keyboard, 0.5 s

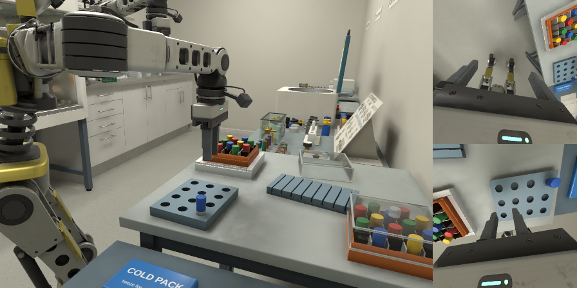R -8 221 685, 0 100 1, -34 1 -94, 32. L -196 11 1060, 0 100 0, 51 0 -86, 110. Base. Camera 337, 1 28 96, 100 -3 0

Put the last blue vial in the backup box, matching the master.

R> a14 f21 s112
